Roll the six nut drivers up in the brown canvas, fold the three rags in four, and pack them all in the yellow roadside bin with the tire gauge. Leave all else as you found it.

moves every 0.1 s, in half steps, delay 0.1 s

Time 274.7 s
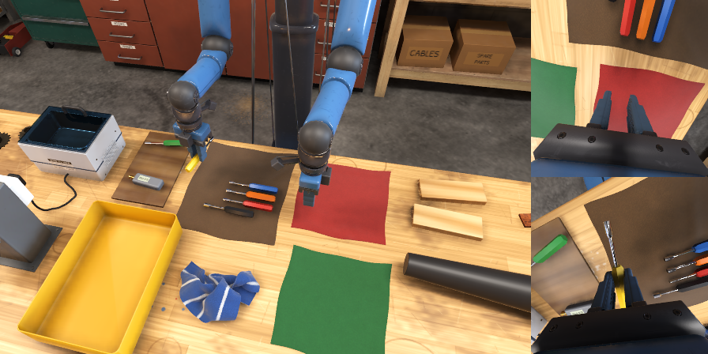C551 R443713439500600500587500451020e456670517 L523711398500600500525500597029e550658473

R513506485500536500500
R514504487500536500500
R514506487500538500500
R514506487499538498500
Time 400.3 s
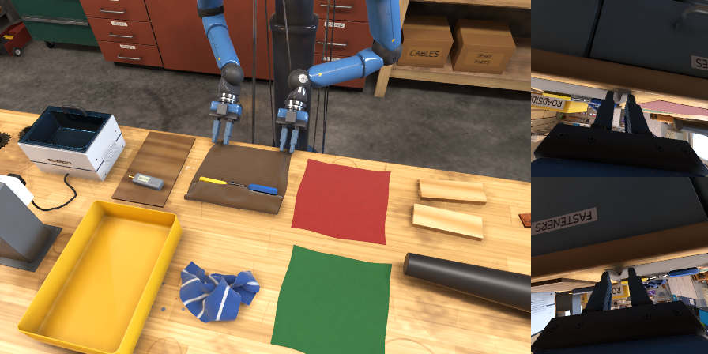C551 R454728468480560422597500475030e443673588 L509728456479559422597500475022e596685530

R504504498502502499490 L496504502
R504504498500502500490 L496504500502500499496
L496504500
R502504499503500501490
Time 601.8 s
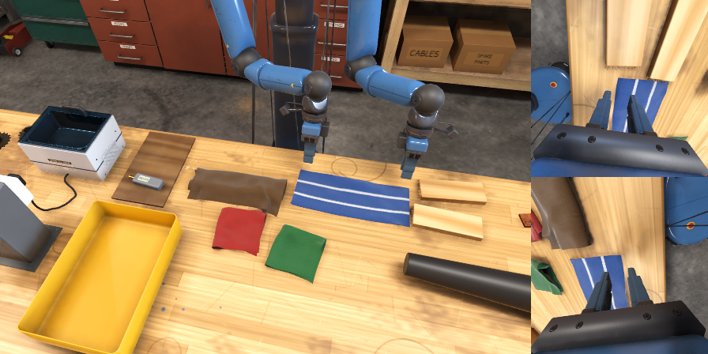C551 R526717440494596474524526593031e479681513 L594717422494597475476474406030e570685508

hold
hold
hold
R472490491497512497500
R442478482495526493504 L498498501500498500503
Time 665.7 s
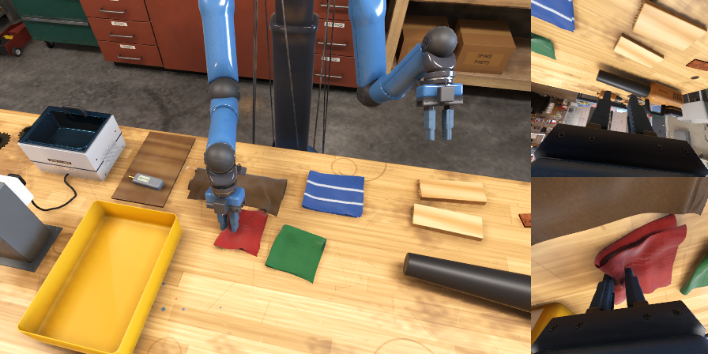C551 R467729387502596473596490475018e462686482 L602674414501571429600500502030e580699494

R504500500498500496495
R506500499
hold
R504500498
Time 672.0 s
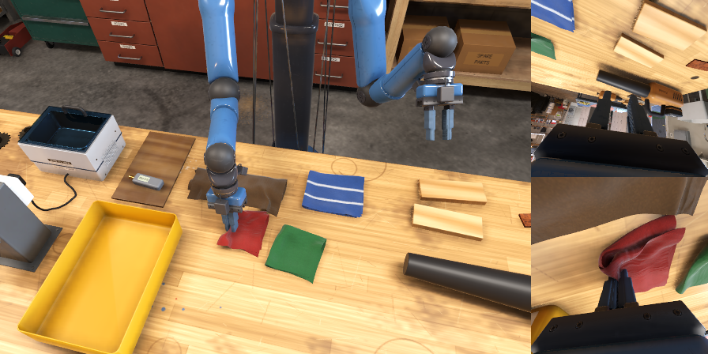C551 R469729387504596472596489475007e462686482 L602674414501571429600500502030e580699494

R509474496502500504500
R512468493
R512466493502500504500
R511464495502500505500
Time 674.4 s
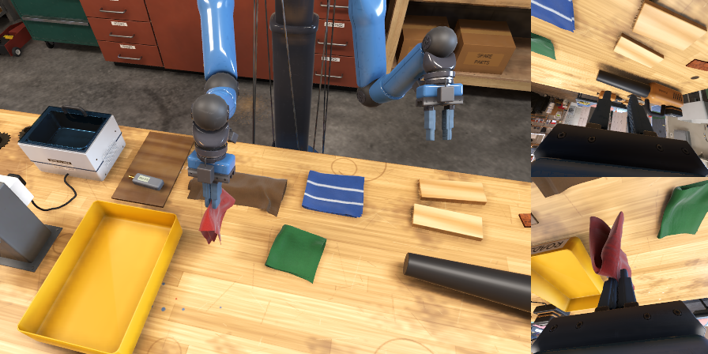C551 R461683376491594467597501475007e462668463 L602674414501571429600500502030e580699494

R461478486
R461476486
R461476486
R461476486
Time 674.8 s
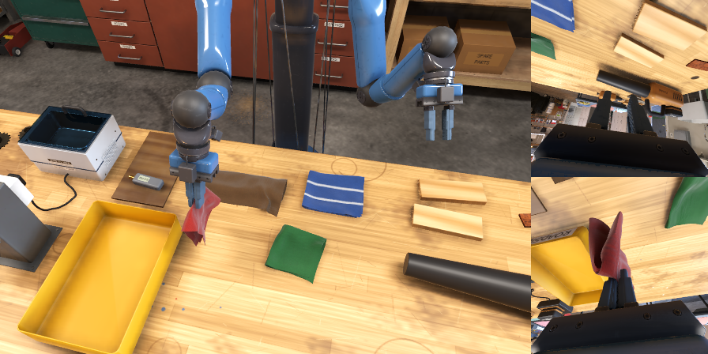C551 R452678373491594467597501475007e458663460 L602674414501571429600500502030e580699494

R464478487
R480486494
hold
R500498500
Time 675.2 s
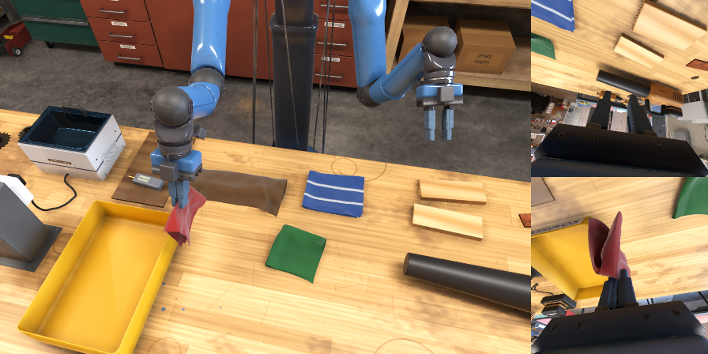C551 R446674371491594467597501475007e455661458 L602674414501571429600500502030e580699494

hold
hold
hold
hold
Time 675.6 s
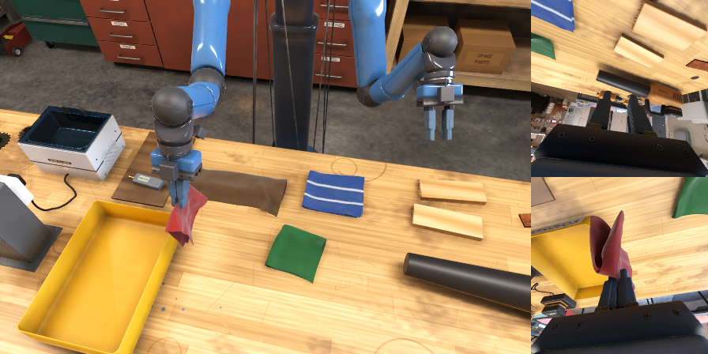C551 R446674370491594467597501475007e455661458 L602674414501571429600500502030e580699494

hold
hold
hold
hold
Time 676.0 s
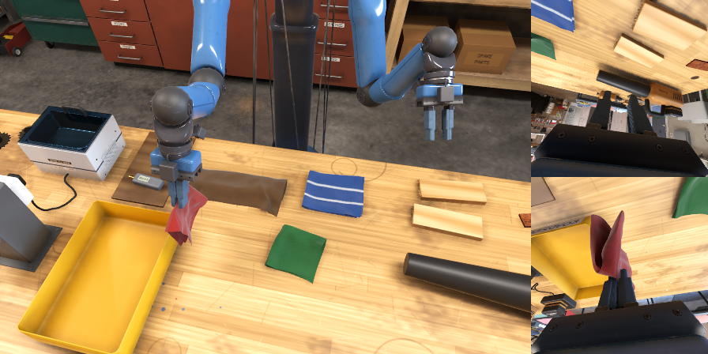C551 R446674370491594467597501475007e455661458 L602674414501571429600500502030e580699494

hold
hold
hold
hold
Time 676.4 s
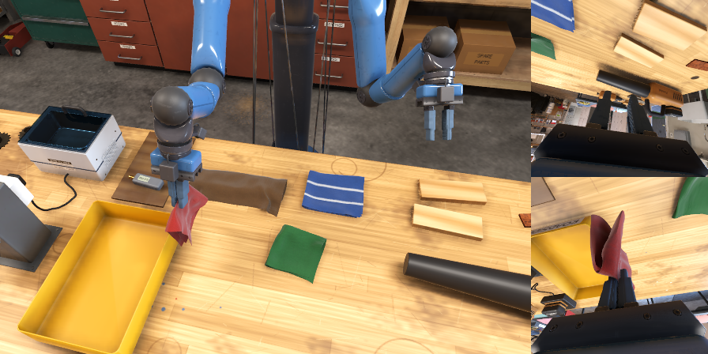C551 R446674370491594467597501475007e455661458 L602674414501571429600500502030e580699494

hold
hold
hold
hold
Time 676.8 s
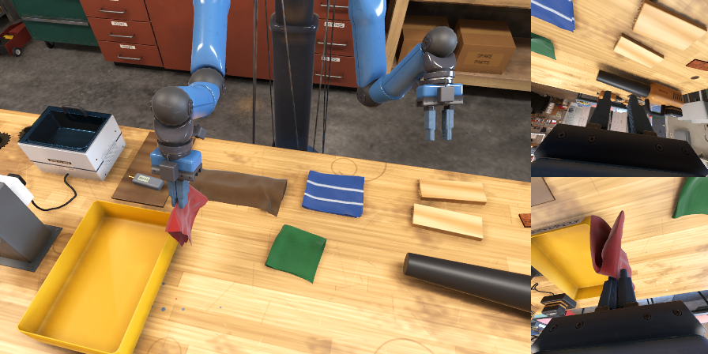C551 R446674370491594467597501475007e455661458 L602674414501571429600500502030e580699494

hold
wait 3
R477500497
R454500494502500499500
R443500494504500498500
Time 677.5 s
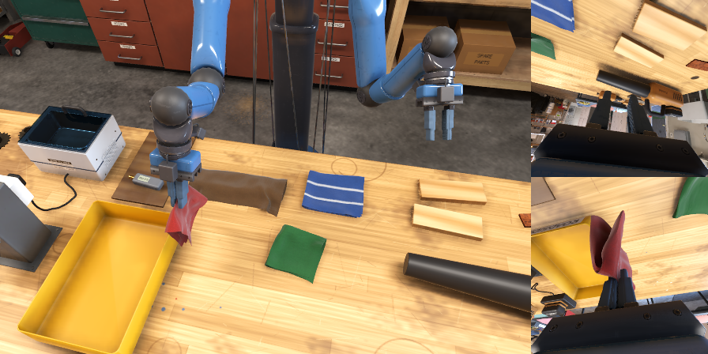C551 R443674370491594468597501475007e452659457 L602674414501571429600501502030e580699494

R445500494504500498500
R447500493
R447498493502500499500
R447498495504500500500
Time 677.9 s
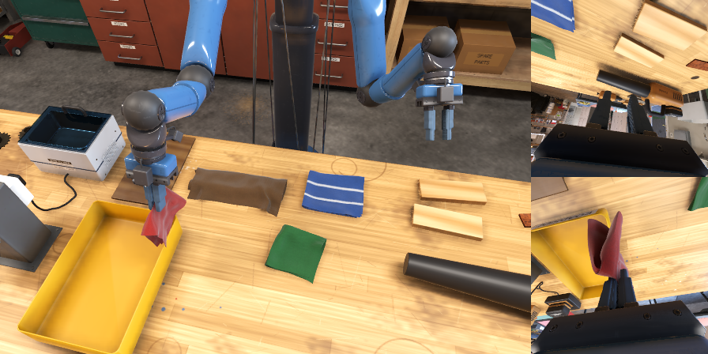C551 R431675369492595470597500475007e446655456 L602674414501571429600500502030e580699494

R447502495
R458518499502500499500
R472534501502500499500
R477540503
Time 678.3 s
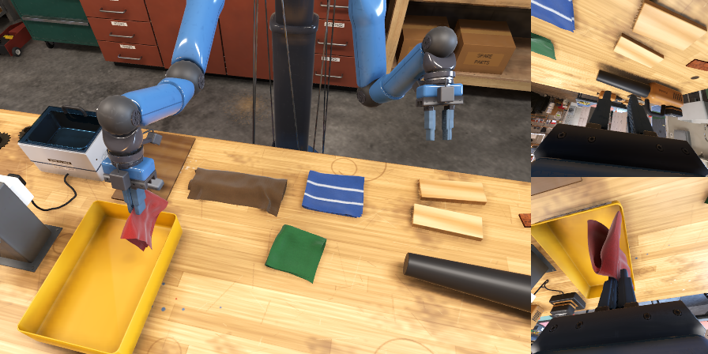C551 R421677368492596472597500475007e441653456 L602674414501571429600500502030e580699494

R479542503
R479542503502500499500
R479540503
R486534502
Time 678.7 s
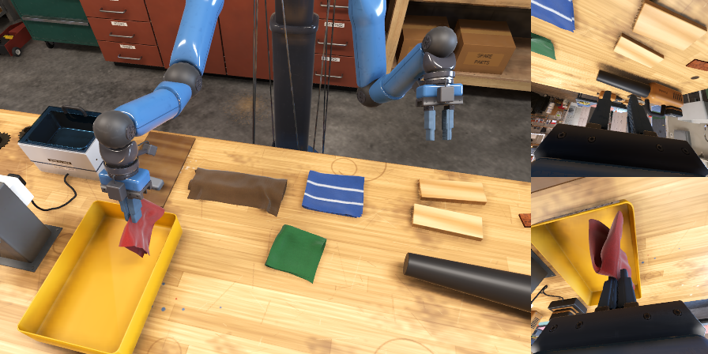C551 R416687368493596473597500475007e439656458 L602674414501571429600500502030e580699494

R492530501
R496528502
R497528503
R496528502
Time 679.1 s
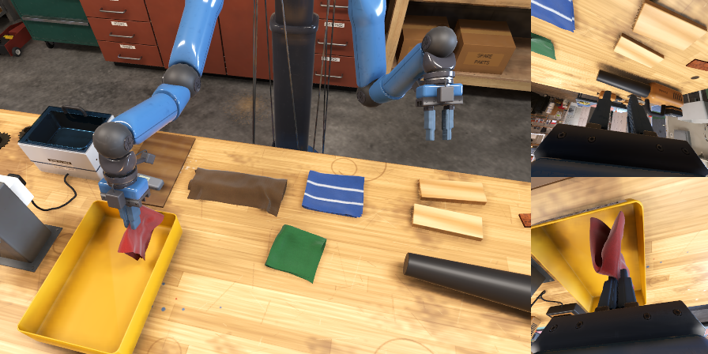C551 R414694369493596473597500475007e439658459 L602674414501571429600500502030e580699494

R494526501
R486522504501500502500
R479516507502500504500
R475514509500500504500
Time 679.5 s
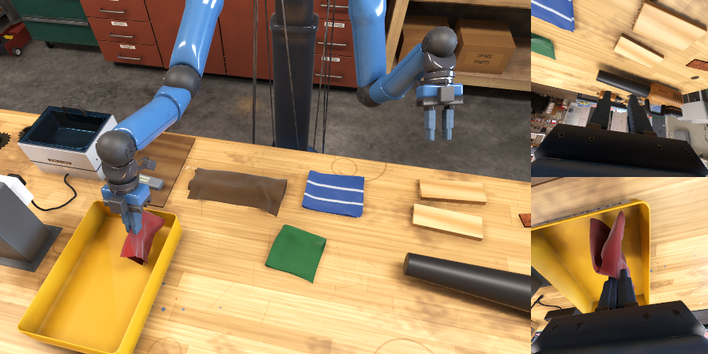C551 R412699369492596474597501475007e438659460 L602674414501571429600500502030e580699494

R475514507500500504500
R476514506502500504500
R476512506502500504500
R475512507501500506500
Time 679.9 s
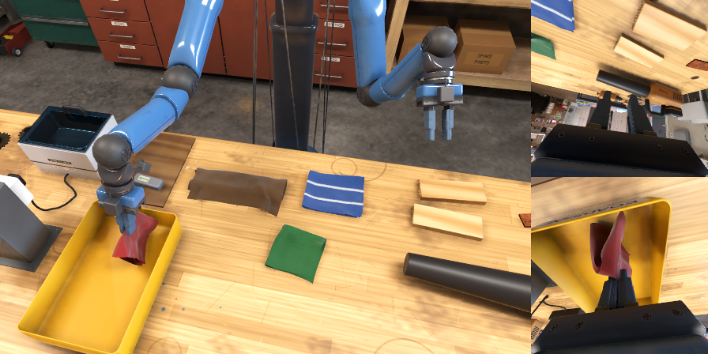C551 R407703371489596474597504475007e436660461 L602674414501571429600500502030e580699494

R476512506
R486508504
hold
hold
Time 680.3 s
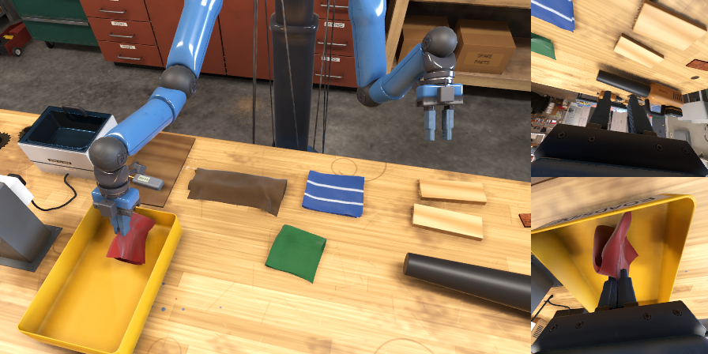C551 R403705372487596475597506475007e435660462 L602674414501571429600500502030e580699494

R500498500
hold
R496502502501500502500
R488510503502500504500
R483516505502500504500
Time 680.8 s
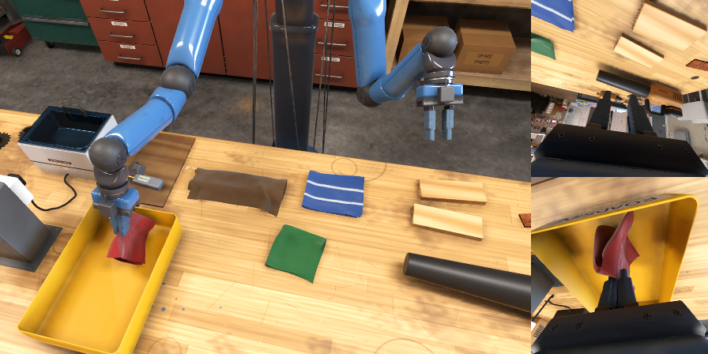C551 R402706372486596475597508475007e435660462 L602674414501571429600500502030e580699494

R478516505500500504500
R478518505500500504500
R479518507502500504500
R477516508502500504500
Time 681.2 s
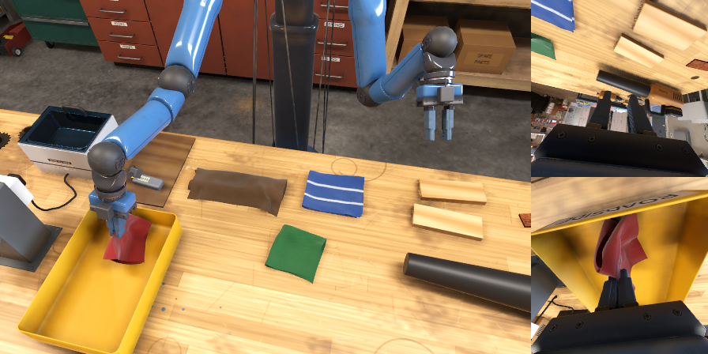C551 R397710373483596476596511475006e433661462 L602674414501571429600500502030e580699494

R476516506500500504500
R478516505500500504500
R481518506502500505500
R481518506
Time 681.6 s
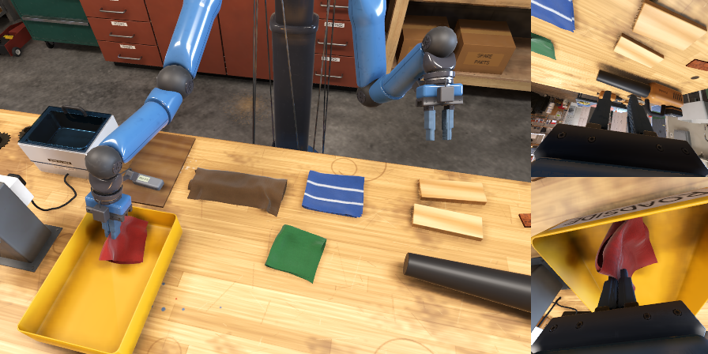C551 R392714374480595477596514475006e432661463 L602674414501571429600500502030e580699494

R483516505502500504500
R484514503500502504500
R484514503500502504500
R485516505
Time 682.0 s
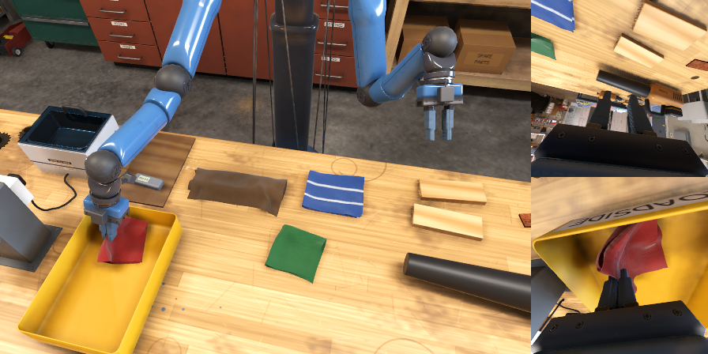C551 R388717375477595477595517475006e431660463 L602674414501571429600500502030e580699494

R485516505502500504500
R485516505
R486514504500500504500
R486514504
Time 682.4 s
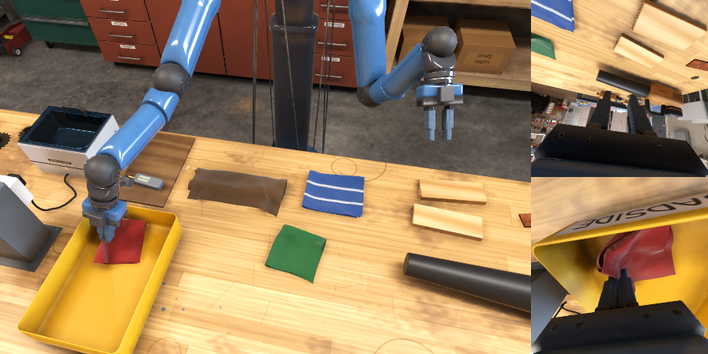C551 R385721376474594478595520475006e430660463 L602674414501571429600500502030e580699494

R485516505502500504500
R484514503
R488510503
R491508504
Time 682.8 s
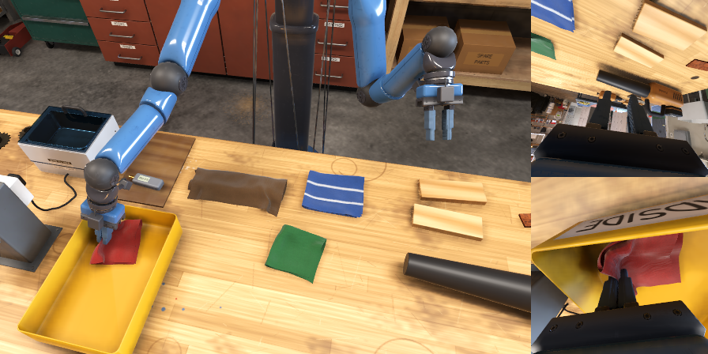C551 R382724377473594479594521475006e428658462 L602674414501571429600500502030e580699494

R493506503
R492506501
R492506501
R493506503
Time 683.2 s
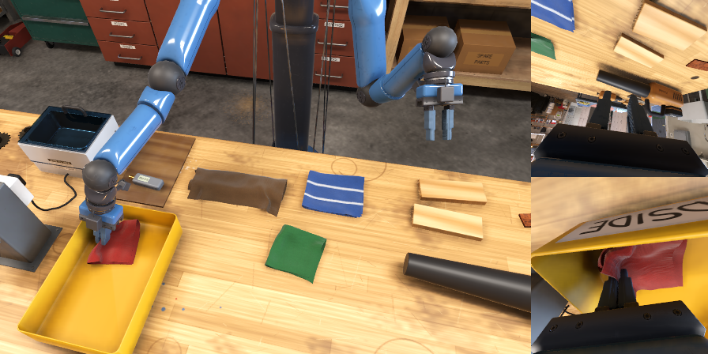C551 R380726377473594479594521475007e427656462 L602674414501571429600500502030e580699494

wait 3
R500502500500500500503
hold
R500500500500500500511
hold
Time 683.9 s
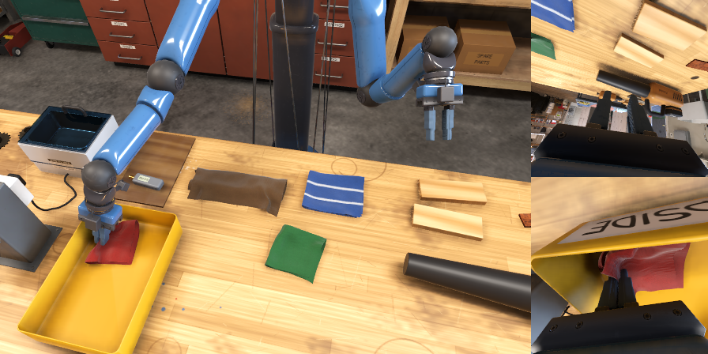C551 R380726377473594478594521475012e427656462 L602674414501571429600500502030e580699494

hold
hold
R500498500500500500509
hold
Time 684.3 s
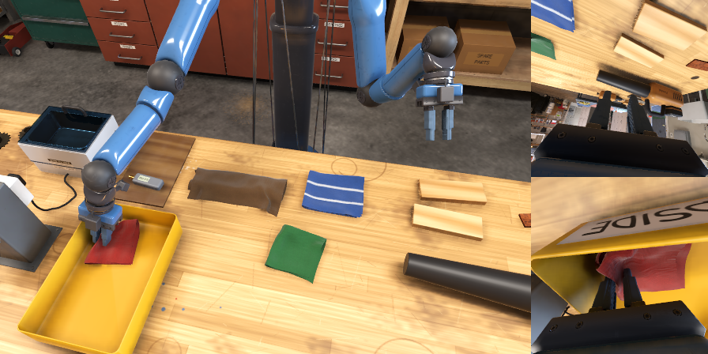C551 R380726377473594479594521475027e427656462 L602674414501571429600500502030e580699494

hold
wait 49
R501494502
R503484501499500498500
R504478500
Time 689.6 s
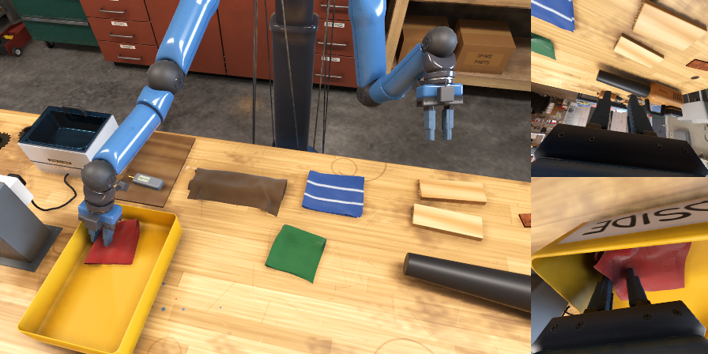C551 R380725378473594478594521475027e427657463 L602674414501571429600500502030e580699494

R504476498499498498500
R504476498498498496500
R503474501500500496500
R507472501500502496503
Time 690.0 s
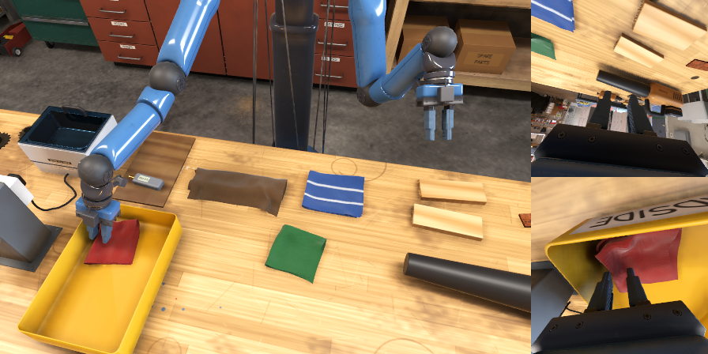C551 R381720377476594477595519476027e427659463 L602674414501571429600500502030e580699494

R514462498498500495500
R522454499499500492505
R522450501499500492500
R523450498498500490503
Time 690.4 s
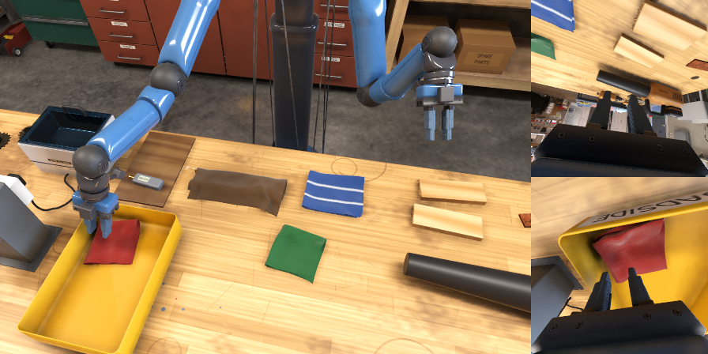C551 R384711377480595477596514475032e428660464 L602674414501571429600500502030e580699494

R523452498498500490500
R526454500499500492505
R535462500499500492500
R543470499498500490506
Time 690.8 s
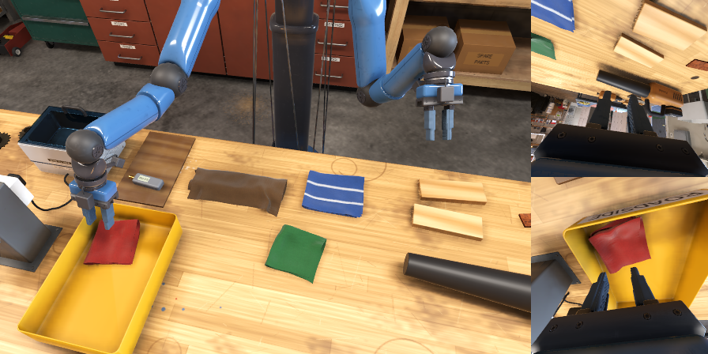C551 R390701377486596475597507475040e429660464 L602674414501571429600500502030e580699494

R545472498498500490500
R539478498499500492500
R522488499
hold
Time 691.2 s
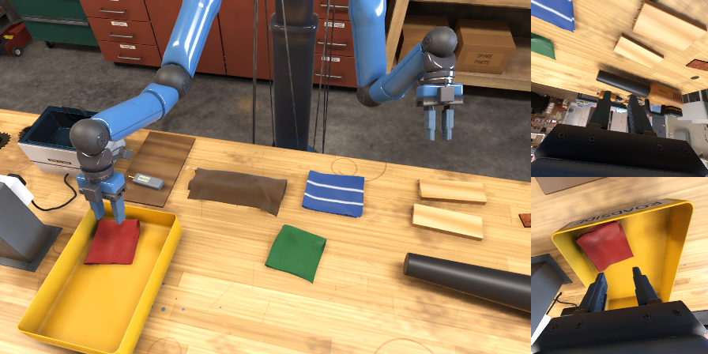C551 R399696376492596473597501475046e431661464 L602674414501571429600500502030e580699494

hold
hold
hold
R542500501500500500503
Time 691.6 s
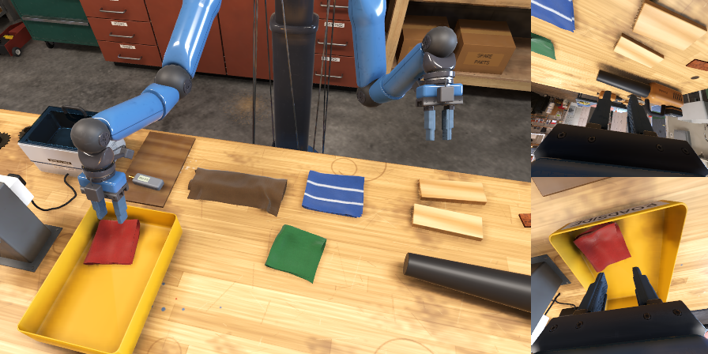C551 R399696376492596474597501475046e431661463 L602674414501571429600500502030e580699494

R583502501500500500505
R598502500
R598502500500500500504
R598502499
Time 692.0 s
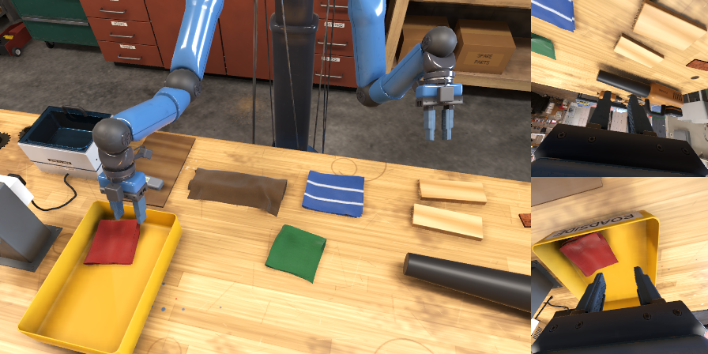C551 R415696376492596473597501475054e441667465 L602674414501571429600500502030e580699494

R596502499
R594502500
R597504501
R597510497
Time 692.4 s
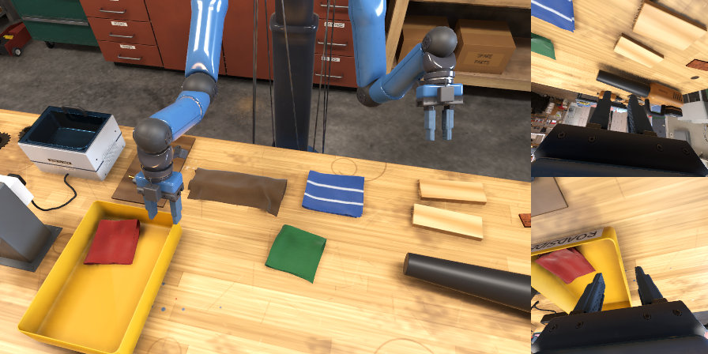C551 R437697376492596473597501475054e452670465 L602674414501571429600500502030e580699494

R598520494499500498503
R595524493
R595524493
R595522493499500498500
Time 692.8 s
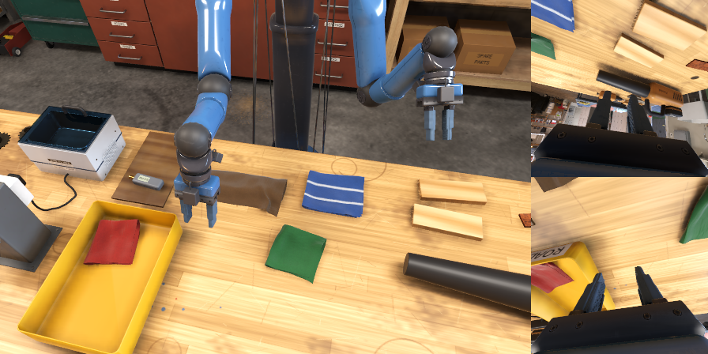C551 R458701374493596473597500475057e462671465 L602674414501571429600500502030e580699494

R596520495
R597520492498500496500
R597522492
R595522493
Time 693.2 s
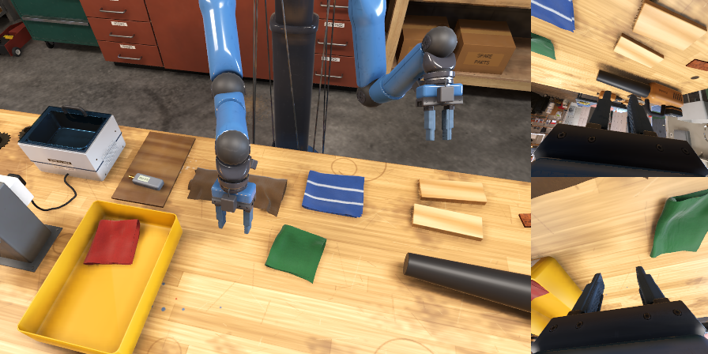C551 R479706372494596473597498474057e472669465 L602674414501571429600500502030e580699494

R592522495499500498500
R570530495498500496500
R547536497
R534540498500498496500
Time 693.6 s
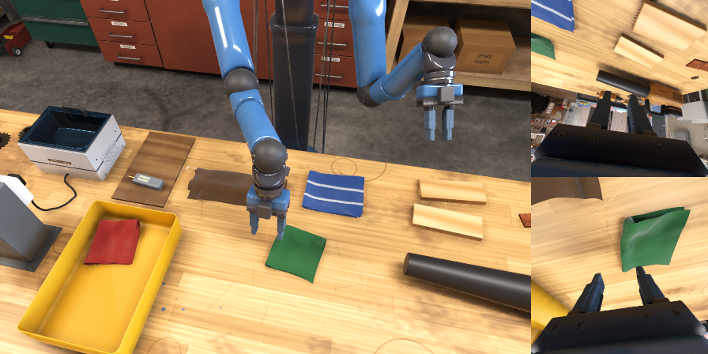C551 R497712371496596472597497474057e479665464 L602674414501571429600500502030e580699494

R528536499
R517520499499500498500
R506506499
hold
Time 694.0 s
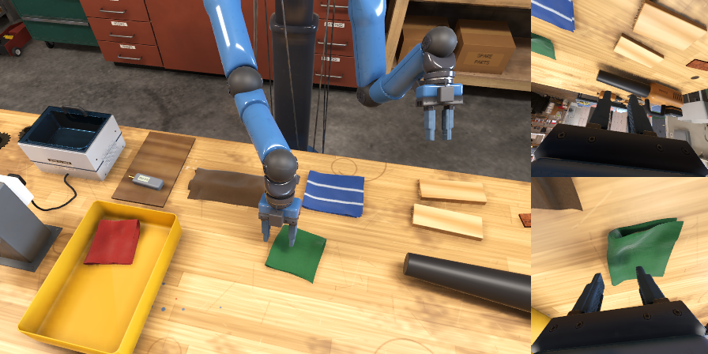C551 R502719371497596472597495475057e481664463 L602674414501571429600500502030e580699494

hold
R498510501
R496522500
R494528501501500502500
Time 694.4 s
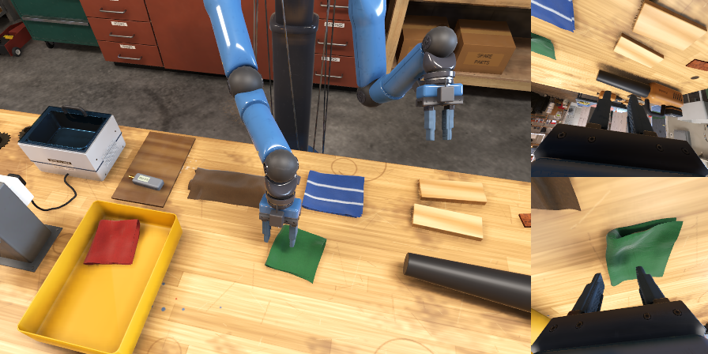C551 R502720371497596472597495475057e480664463 L602674414501571429600500502030e580699494

R495526502
R498520501
R498516501
R500512500
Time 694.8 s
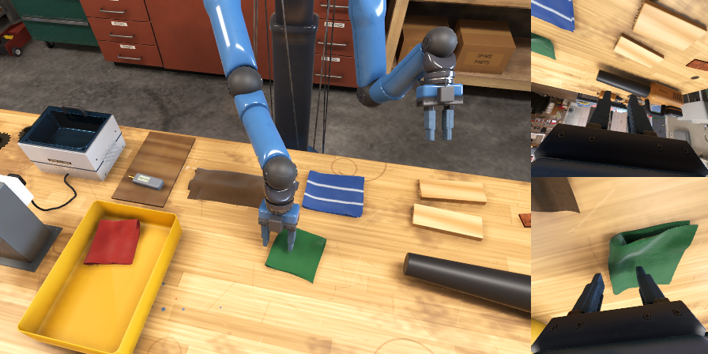C551 R501726371497596473597496475057e480664463 L602674414501571429600500502030e580699494

R501512502
R500512500
R500512500
R500506500
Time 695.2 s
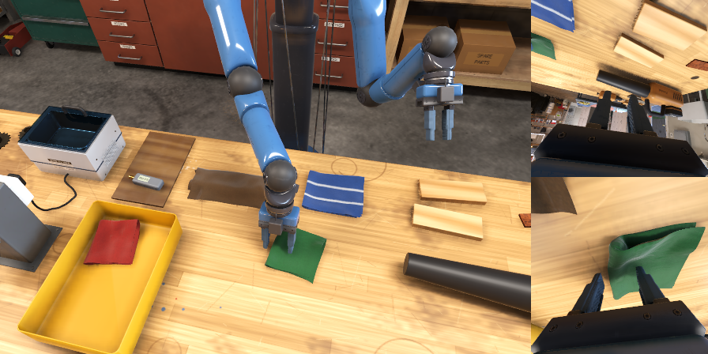C551 R501729371497596473597496475057e480664463 L602674414501571429600500502030e580699494

R501502502500500500495
R503500501
R504500500500500500490
R505500498
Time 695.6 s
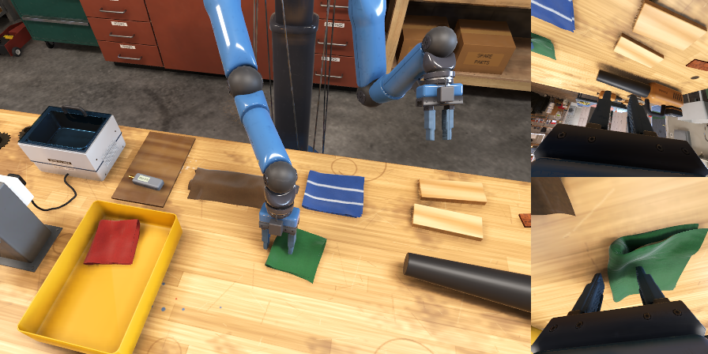C551 R501729371497596473597496475054e481664463 L602674414501571429600500502030e580699494

R505500498499500498488
R504500500
R504500500499500498494
R504500500
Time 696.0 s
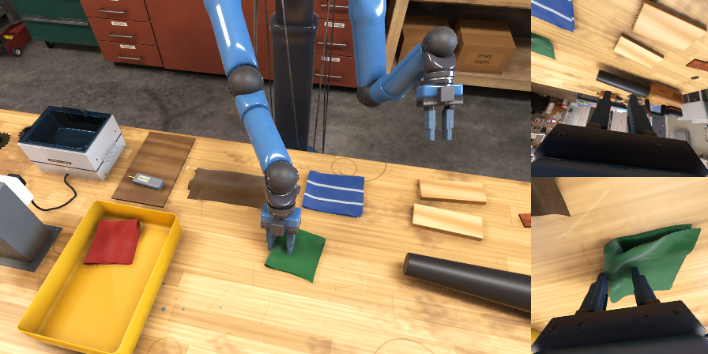C551 R503729370498596472597495475036e481663463 L602674414501571429600500502030e580699494

R504502498499500498496
R505500498
R504500500499500498495
R506500499
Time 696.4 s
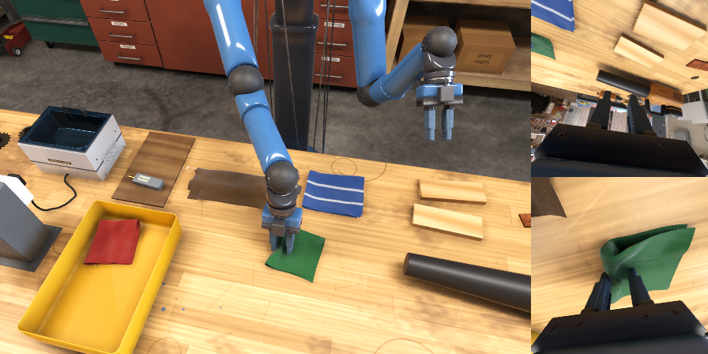C551 R504729370499596472597493475027e481663463 L602674414501571429600500502030e580699494

R505500498501500497495
R505500498500500496500
R504500498498500495496
R504500500498500495500
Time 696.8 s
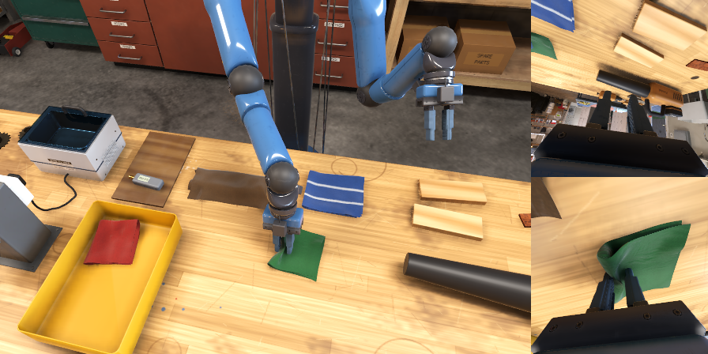C551 R505729370502596471596491475018e481663463 L602674414501571429600500502030e580699494

R504500500498500496494
R505500498
R505500498
hold
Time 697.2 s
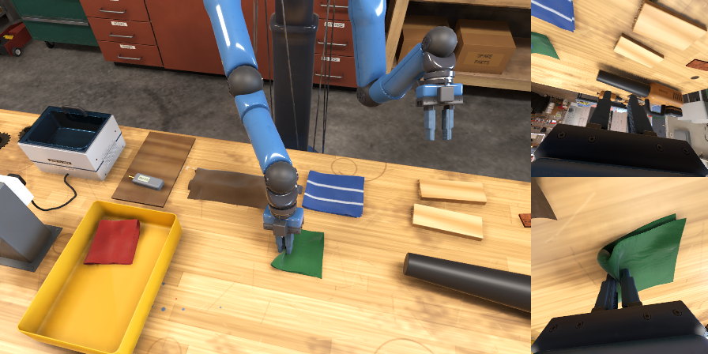C551 R506729369503595470596489475013e481663463 L602674414501571429600500502030e580699494

hold
R501500502500500500494
R501500502500500500494
hold
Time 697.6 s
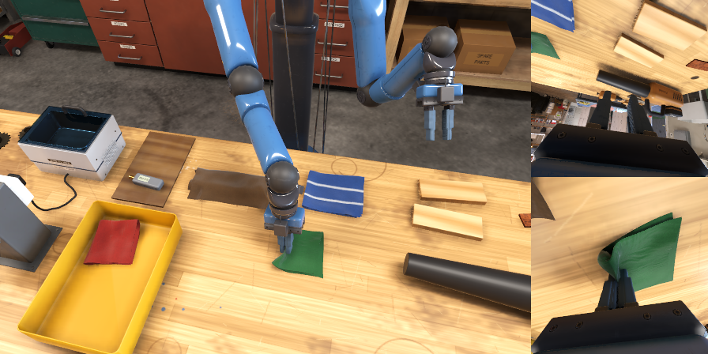C551 R506729369503595470596489475007e481663463 L602674414501571429600500502030e580699494

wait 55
R504488498
R509474496502500504500
R513466494
R514464496502500504500
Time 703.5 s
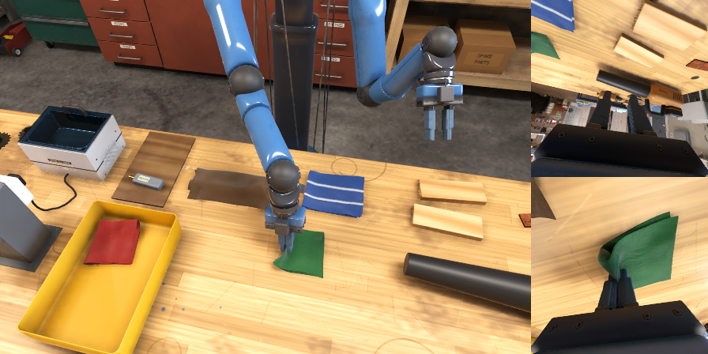C551 R507725369502596471596490475006e482661462 L602674414501571429600500502030e580699494

R512466497502500505500
R513466494501500506500
R509464496
R503462497502500504500
